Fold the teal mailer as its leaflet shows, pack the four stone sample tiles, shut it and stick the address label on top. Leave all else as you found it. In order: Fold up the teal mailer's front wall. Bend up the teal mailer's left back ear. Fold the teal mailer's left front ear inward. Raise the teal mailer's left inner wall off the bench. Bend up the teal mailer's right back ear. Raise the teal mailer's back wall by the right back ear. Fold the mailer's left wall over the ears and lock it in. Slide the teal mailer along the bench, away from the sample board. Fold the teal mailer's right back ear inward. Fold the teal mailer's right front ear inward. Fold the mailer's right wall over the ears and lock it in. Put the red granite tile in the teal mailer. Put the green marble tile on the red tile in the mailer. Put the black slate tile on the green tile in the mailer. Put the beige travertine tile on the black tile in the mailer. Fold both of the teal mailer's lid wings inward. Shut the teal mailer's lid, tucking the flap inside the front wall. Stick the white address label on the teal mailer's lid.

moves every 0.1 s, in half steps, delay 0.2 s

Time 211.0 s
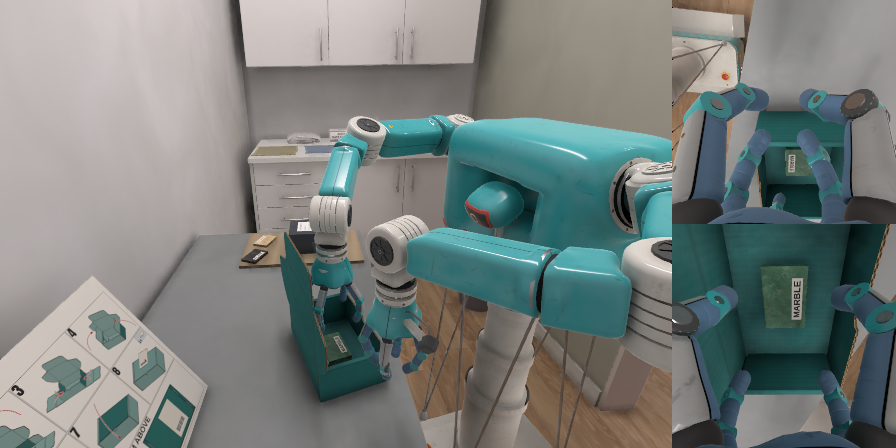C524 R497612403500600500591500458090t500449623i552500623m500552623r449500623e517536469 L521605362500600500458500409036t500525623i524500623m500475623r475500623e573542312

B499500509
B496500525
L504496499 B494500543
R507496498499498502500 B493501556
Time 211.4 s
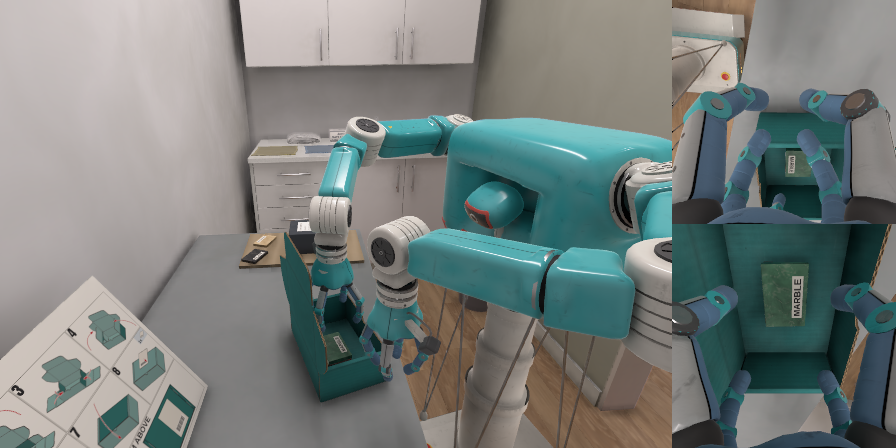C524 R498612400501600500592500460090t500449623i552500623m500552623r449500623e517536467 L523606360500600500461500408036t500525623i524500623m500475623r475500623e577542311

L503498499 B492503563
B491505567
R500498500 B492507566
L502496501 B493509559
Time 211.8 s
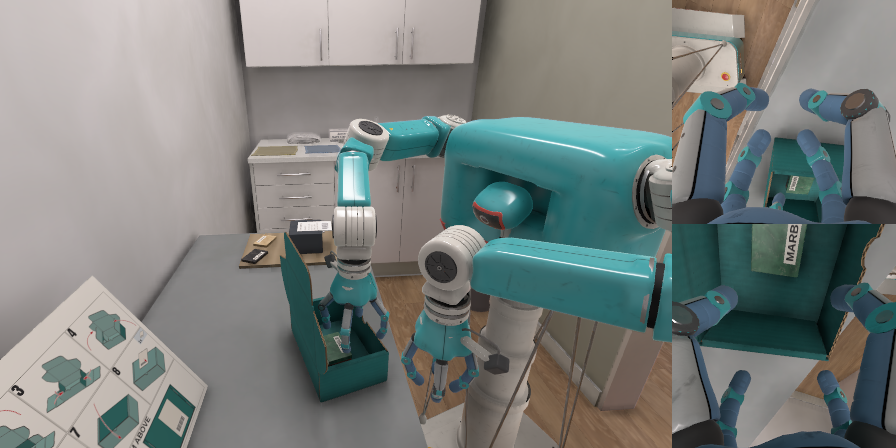C524 R510612385500600500597500477090t500449623i552500623m500552623r449500623e516536453 L541605349500600500476500403036t500525623i524500623m500475623r475500623e602542309

B495512546
B498513530
hold
R498498503 L498498503
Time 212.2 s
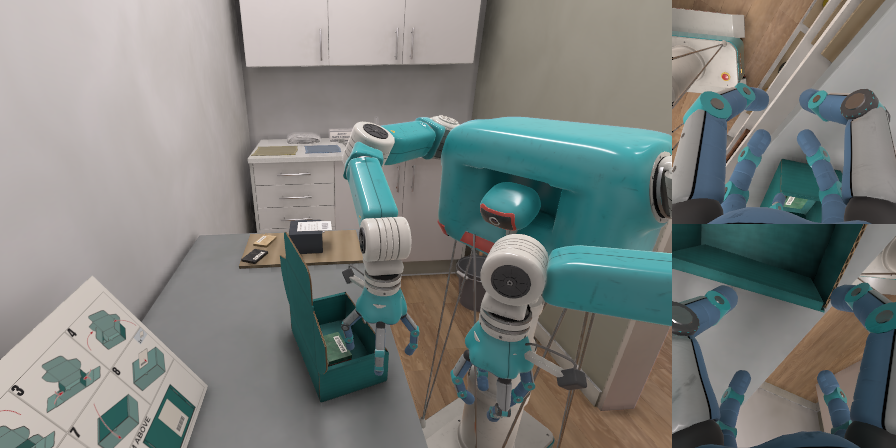C524 R519612375500600500599500488090t500449623i552500623m500552623r449500623e517536444 L554605343500600500488500401036t500525623i524500623m500475623r475500623e619542311

R499496504
hold
hold
hold
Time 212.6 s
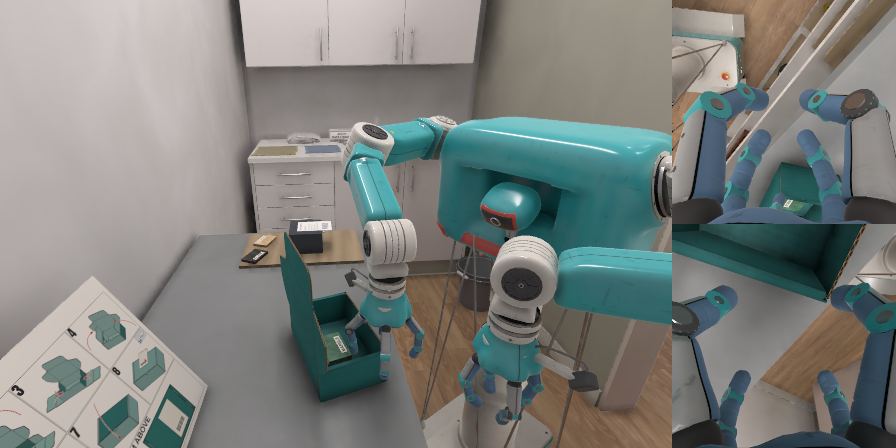C524 R520612374500600500599500490090t500449623i552500623m500552623r449500623e517536443 L555605343500600500489500401036t500525623i524500623m500475623r475500623e620542311

R480496544500508500500t500499500i501500500m500501500r499500500 B500500500
R461494587500518500500
R454492606500522500500e436462589
R450494604500522500500
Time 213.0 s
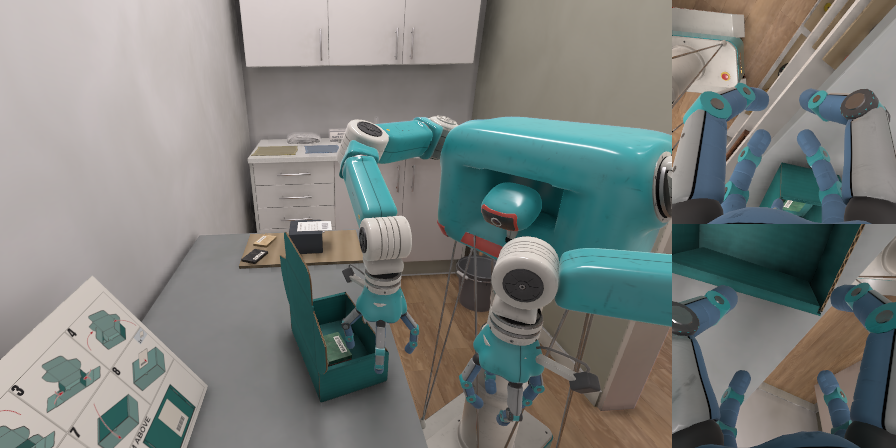C524 R516612383500600500599500483090t500448623i552500623m500552623r448500623e511533451 L556605343500600500489500401036t500525623i524500623m500475623r475500623e621542312

R452494600500520500500
R453496603500520500500
R452494605500522500500e469478590
R453494603501522498500e477476593
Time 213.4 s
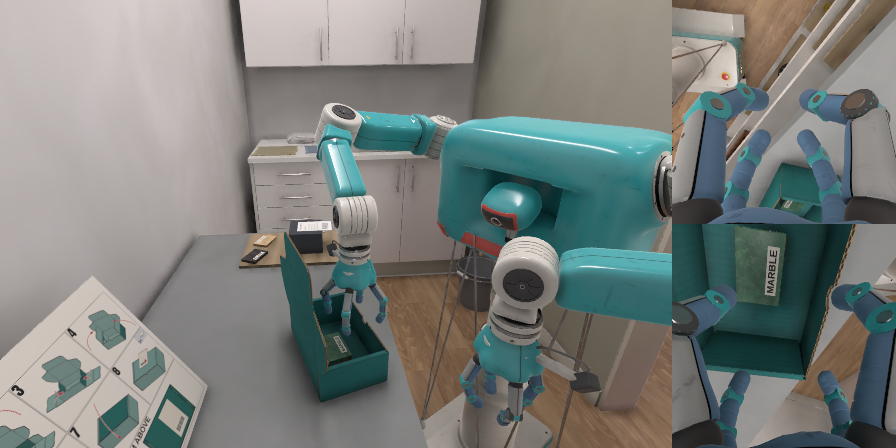C524 R505611405499600499595500468091t500448623i552500623m500552623r448500623e499527471 L555605343500600500489500401036t500525623i524500623m500475623r475500623e620542311

R454492602501520498500
R453494603500520500500
R451496602500520500500 L501496503
R452496600500520500500e501490589
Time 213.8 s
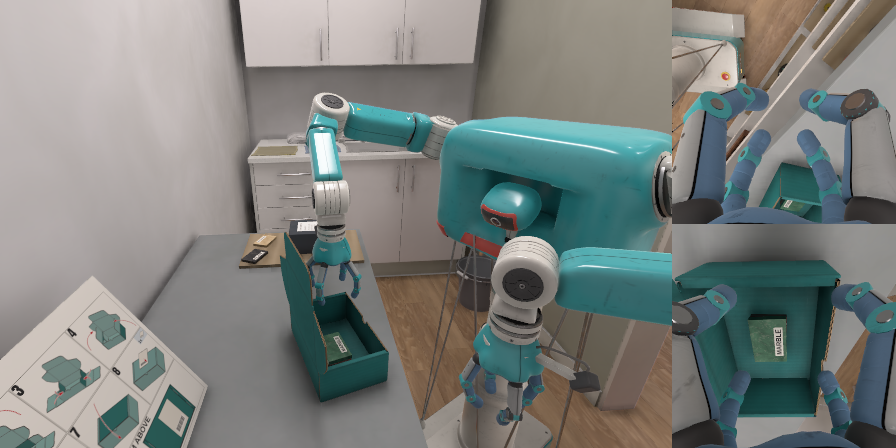C524 R494610427500600499588500453091t500448623i552500623m500552623r448500623e495523492 L555605343500600500489500401036t500525623i524500623m500475623r475500623e620542311

R450496597502520501500e506488581
R448496593502520501500e510492579
R445498593500520500500e512500573
R443500589500520500500
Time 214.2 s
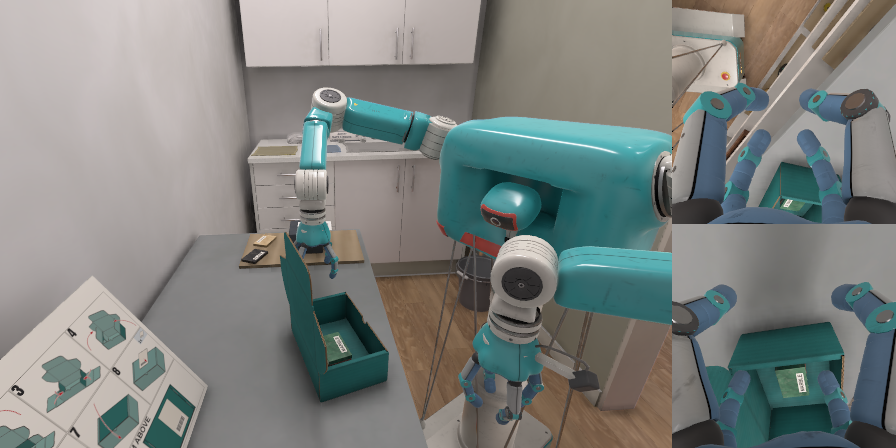C524 R483610448500600500580500440091t500448623i552500623m500552623r448500623e496521511 L555605343500600500489500401036t500525623i524500623m500475623r475500623e620542311

R442500584500520500500
R441500581501520498500
R440500580500518500500
R438502579500518500500e511506534
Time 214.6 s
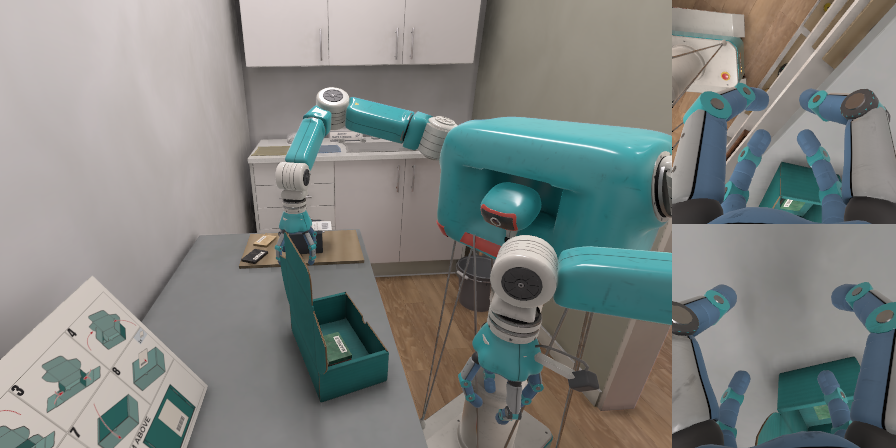C524 R470610467500600500570500429091t500448623i552500623m500552623r448500623e499522525 L555605343500600500489500401036t500525623i524500623m500475623r475500623e620542311

R436502578500518500500e508508524 L503498499
R438502579500518500500e507506519 L503498499
R438502579500518500500e506508516
R438500579502520501500
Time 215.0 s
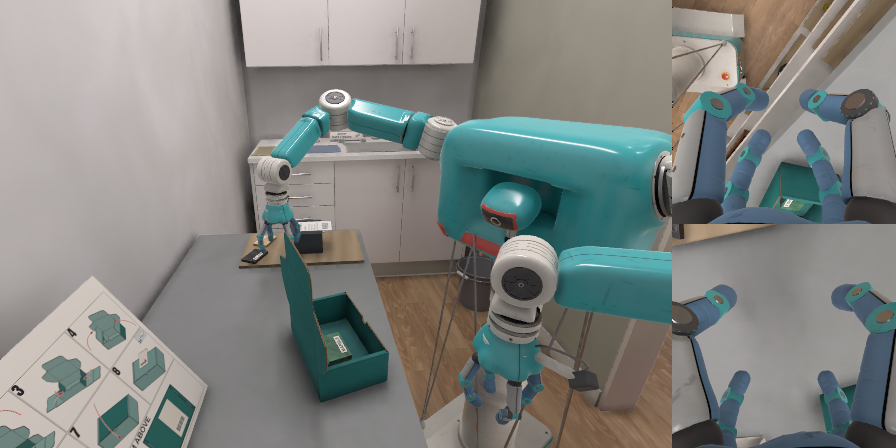C524 R457611484501600500560499420091t500448623i552500623m500552623r448500623e501524531 L555605343500600500489500401036t500525623i524500623m500475623r475500623e620542311

R440502580502520501500
R438502579499518502500
R438502579499518502500
R442502572500518500500
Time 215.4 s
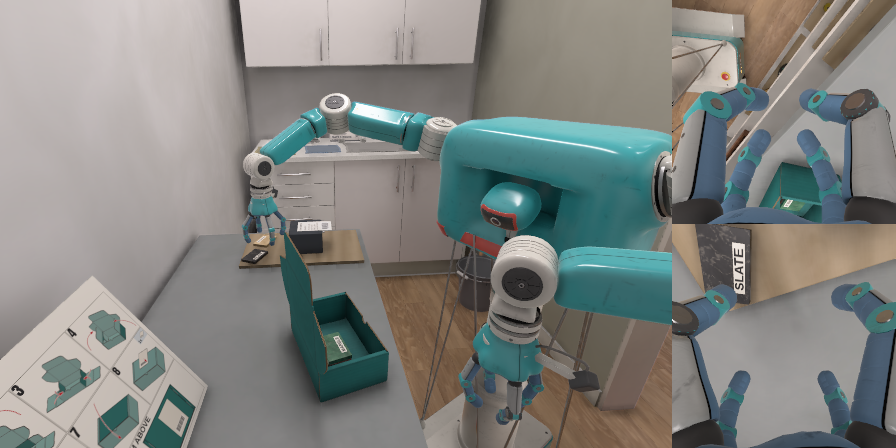C524 R443612502500600500548500412091t500448623i552500623m500552623r448500623e501528533 L555605343500600500489500401036t500525623i524500623m500475623r475500623e620542311

R466500544
R489498517
hold
hold
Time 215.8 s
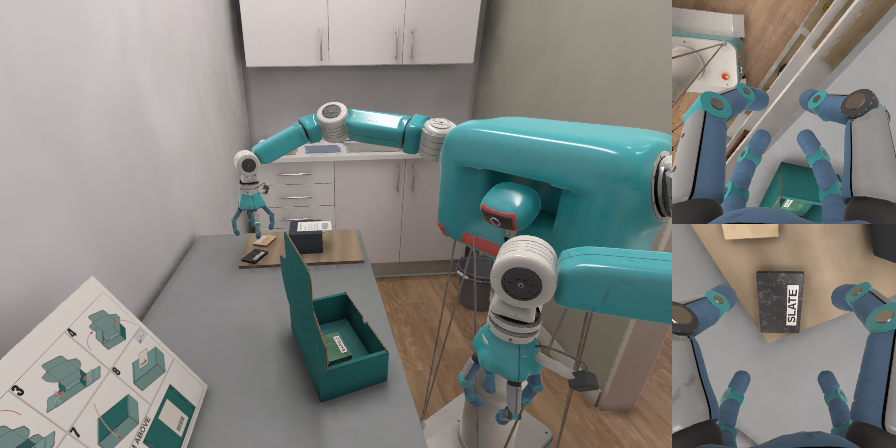C524 R435613511501600500541499409091t500448623i552500623m500552623r448500623e500533531 L555605343500600500489500401036t500525623i524500623m500475623r475500623e620542311

R497544498500504500500
R493586493e484550466
R493590493500504500500
R495568497
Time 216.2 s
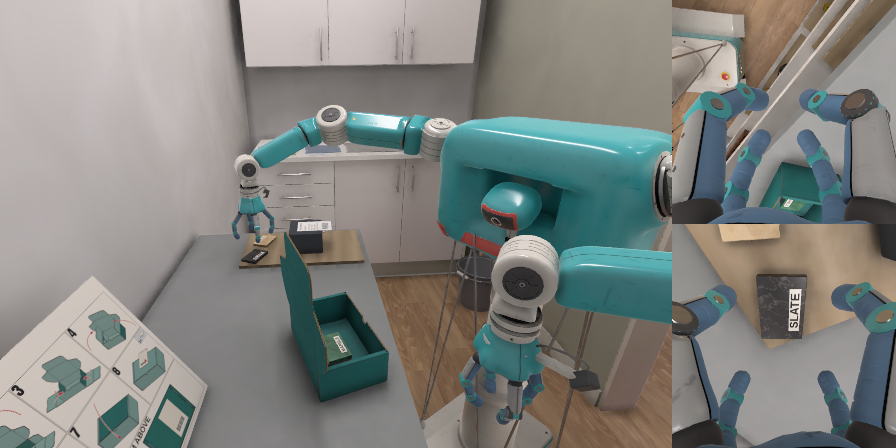C524 R434623511501600500539499408091t500448623i552500623m500552623r448500623e498538527 L555605343500600500489500401036t500525623i524500623m500475623r475500623e620542311

R500550500
R502534501
R502518501
R501504498
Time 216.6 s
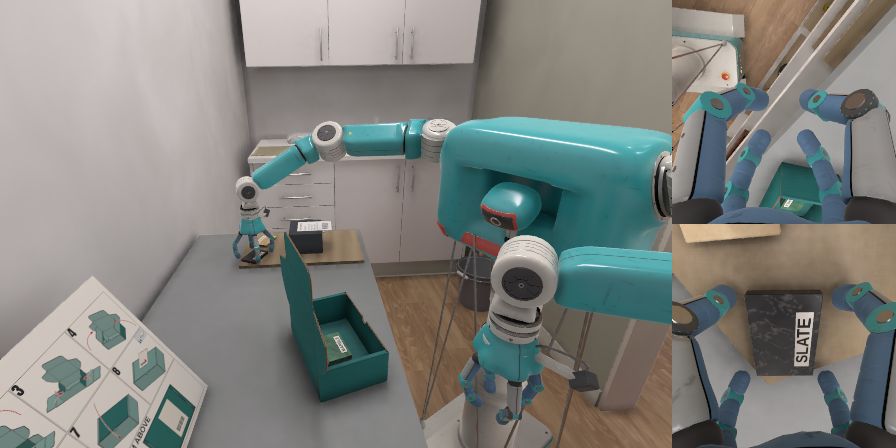C524 R433635511501600500538500407091t500448623i552500623m500552623r448500623e496547523 L555605343500600500489500401036t500525623i524500623m500475623r475500623e620542311

Rt500509500i491500500m500491500r509500500
Rt500512500i487500500m500488500r512500500
Rm500488500r512500500
Rt500508500i487500500m500488500r500500501
